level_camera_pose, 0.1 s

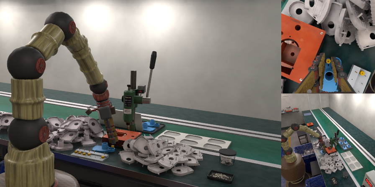R -118 537 1505, 26 97 2, 7 0 -100, 17. Base. Camera 596, 1 20 98, 100 -3 0
R470634626526597502507500400017 B500500500

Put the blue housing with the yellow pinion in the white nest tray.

R467632624523596516523511403044
